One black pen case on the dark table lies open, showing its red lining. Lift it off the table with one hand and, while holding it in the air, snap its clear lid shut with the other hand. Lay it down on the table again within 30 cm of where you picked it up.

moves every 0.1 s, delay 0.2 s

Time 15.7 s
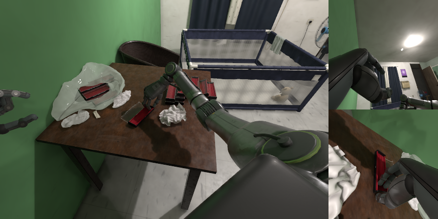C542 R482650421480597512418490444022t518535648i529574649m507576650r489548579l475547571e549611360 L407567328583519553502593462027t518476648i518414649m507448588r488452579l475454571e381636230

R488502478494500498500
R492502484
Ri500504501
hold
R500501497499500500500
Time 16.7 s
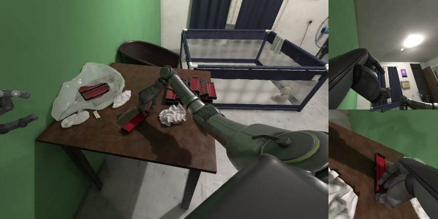C542 R477650412482598503417486445023t518536648i528577649m507576650r489548579l475547571e547614358 L407567328583519553502593462027t518476648i518414649m507448588r488452579l475454571e381636230

R498500503494498503500i500501501
R496500505491497505500
R496500506490496506500
R496501506490496506500
R496501505491496506500i500499500
R497501503494497505500i500499499
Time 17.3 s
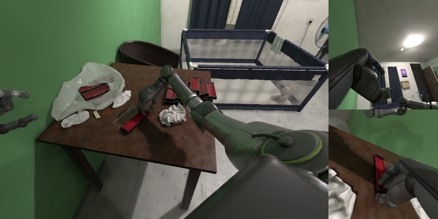C542 R476650413477597493420477444024t518536648i528578650m507576650r489548579l475547571e542608362 L407567328583520553502593462027t518476648i518414649m507448588r488452579l475454571e381636230

R498502501496498503500i500498499
Rt499499500
Rt498498500
hold
hold
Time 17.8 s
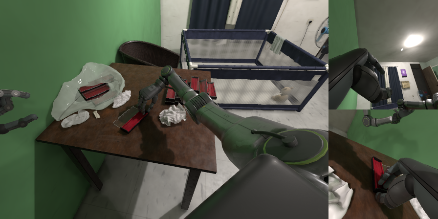C542 R475651415472595486423469444021t519537648i528576650m507576650r489548579l475547571e538602365 L407567328583519553502593462027t518476648i518414649m507448588r488452579l475454571e381636230

Rt497497501
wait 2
R499500498t497496501
R499498498
R496498499501501500500
R494498500501502501500t497496500
R495500500
